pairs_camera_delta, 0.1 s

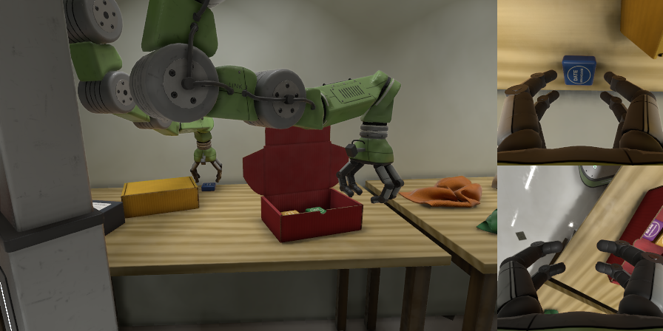R 281 82 728, -4 98 17, -61 -16 78, 45, tips 18 -31 131, 18 30 131, -18 31 130, -18 -31 130. L -179 53 1324, 2 87 50, -100 3 0, 70, tips 18 44 147, 18 -43 147, -18 -43 147, -18 43 147. Base. Camera 402, -3 -97 -23

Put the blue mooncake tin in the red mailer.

R: position x=+0 y=+0 z=+1 rotation rx=+0.0 ry=+0.0 rz=+0.1 grip=+1 thumb thumb_x=+0 thumb_y=+0 thumb_z=+0 index index_x=+0 index_y=+0 index_z=-1 middle middle_x=+0 middle_y=+0 middle_z=+0 ring ring_x=+0 ring_y=+0 ring_z=+0 | L: position x=+2 y=+23 z=+6 rotation rx=+0.1 ry=+0.1 rz=-0.1 grip=+11 thumb thumb_x=+0 thumb_y=+5 thumb_z=+0 index index_x=+0 index_y=-6 index_z=+0 middle middle_x=+0 middle_y=-5 middle_z=+0 ring ring_x=+0 ring_y=+6 ring_z=+0 | base forward=+0 left=+0 turn_left=+0.0
